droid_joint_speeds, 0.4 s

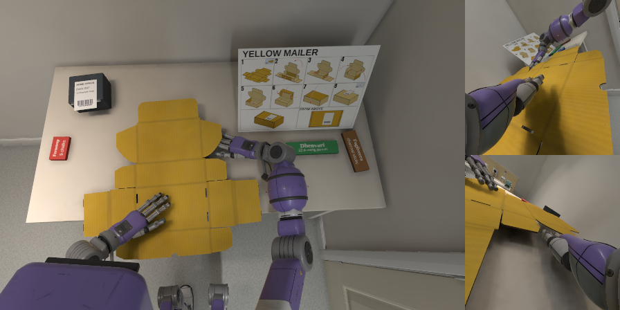R joints 65 26 -19 61 82 -68 -67, 604 -176 766, 9 28 -95, 47 83 29, 28, tips 56 104 74, 27 143 97, 4 150 106, -18 145 97. L joints 11 26 -5 133 47 -60 -25, 369 105 786, 17 -23 -96, -68 67 -28, 30, tips 55 -104 74, 27 -143 97, 4 -153 102, -17 -145 98. Torso joints 390. Base. Camera 284 -153 1721, 32 -2 -95, -4 -100 1

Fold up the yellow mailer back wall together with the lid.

[0.01, -0.02, 0.02, -0.04, 0.02, 0.01, -0.05, 0.71, 0.000, 0.000, 0.000, -0.003, 0.000, 0.000, 0.000, 0.000, 0.000, 0.000, 0.000, 0.000, -0.06, -0.08, -0.07, -0.26, -0.02, 0.23, -0.21, 0.70, 0.000, 0.000, 0.000, 0.000, 0.000, 0.000, 0.000, 0.000, 0.000, 0.000, 0.000, 0.000, 0.000, 0.000, 0.000, 0.000]
